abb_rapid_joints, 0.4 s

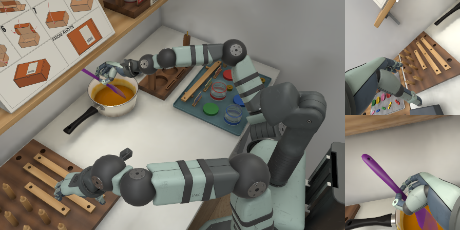R joints 140 36 41 85 26 4 26, 697 -223 176, 57 64 -52, 75 -66 1, 3, tips 16 27 91, 17 49 92, 6 38 53, -9 36 47. L joints 168 -14 -34 86 -49 -43 23, 512 230 250, 0 0 -100, -100 0 0, 81, tips 13 10 103, 18 -89 104, 3 -89 105, -11 -90 102. Torso joints 555. Base. Camera 225 520 971, 16 -64 -76, -96 -28 3
T_ROB_R: MoveAbsJ [139.8,36.2,40.7,84.7,25.8,4.2,25.9], vmax, fine, tool0;
T_ROB_R: g_MoveTo 3.4;
T_ROB_R: Set_thumb [16.3,27.2,90.8];
T_ROB_R: Set_index [16.6,48.7,91.8];
T_ROB_R: Set_middle [5.5,37.7,52.8];
T_ROB_R: Set_ring [-8.7,35.9,47.1];
T_ROB_L: MoveAbsJ [168.4,-14.4,-34.2,85.7,-49.3,-42.6,23.1], vmax, fine, tool0;
T_ROB_L: g_MoveTo 80.6;
T_ROB_L: Set_thumb [12.6,10.3,103.3];
T_ROB_L: Set_index [17.7,-89.0,104.3];
T_ROB_L: Set_middle [3.4,-89.5,105.3];
T_ROB_L: Set_ring [-10.5,-90.1,102.1];
Set_torso [555.1];
Set_base [0.0,0.0,0.0];

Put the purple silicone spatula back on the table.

T_ROB_R: MoveAbsJ [138.0,31.8,39.3,73.8,21.2,-15.0,13.6], vmax, fine, tool0;
T_ROB_R: g_MoveTo 0.0;
T_ROB_R: Set_thumb [18.2,40.2,83.8];
T_ROB_R: Set_index [17.4,38.2,86.0];
T_ROB_R: Set_middle [5.5,37.9,53.4];
T_ROB_R: Set_ring [-8.8,35.9,47.0];
T_ROB_L: MoveAbsJ [168.5,-14.5,-34.3,85.8,-49.4,-42.6,23.1], vmax, fine, tool0;
Set_base [0.0,-0.1,0.0];
